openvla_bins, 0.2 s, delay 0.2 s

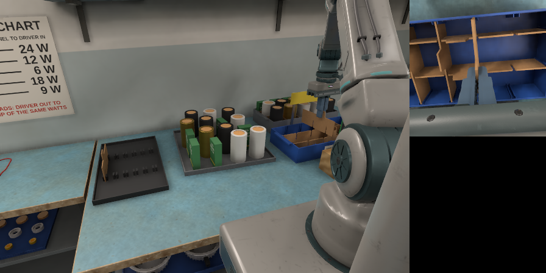R 429 -83 898, 5 92 40, -95 16 -26, 2. Base. Camera 486, -3 -89 -45

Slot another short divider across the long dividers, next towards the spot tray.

128 130 130 129 129 128 0 128 128 128
